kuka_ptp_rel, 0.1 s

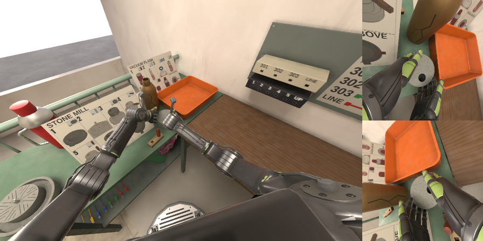R joints 34 8 -41 82 -4 -67 152, 640 -47 107, 72 56 -41, 27 -77 -58, 28, tips 56 104 74, 28 142 99, 4 153 102, -19 146 96, -40 124 84. L joints 46 5 -41 63 43 -53 93, 632 -64 115, 7 -90 -42, -70 -35 62, 28, tips 56 -104 74, 27 -139 102, 3 -155 100, -21 -147 95, -40 -123 85. Torso joints 447. Base. Head -15 48. Camera 103 -21 653, 64 -17 -75, -26 -97 0

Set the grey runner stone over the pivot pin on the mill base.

R: PTP_REL {A1 0.08, A2 0.02, A3 0.10, A4 0.50, A5 0.13, A6 -0.54, A7 -0.17}
R: GRIP(13.5)
R: SET_index({index_x 0.3, index_y 1.1, index_z 0.0})
R: SET_ring({ring_x 0.0, ring_y -1.3, ring_z 0.5})
L: PTP_REL {A1 0.10, A2 0.11, A3 0.05, A4 0.51, A5 -0.12, A6 -0.43, A7 0.37}
L: GRIP(13.1)
L: SET_index({index_x -0.5, index_y -1.0, index_z -0.9})
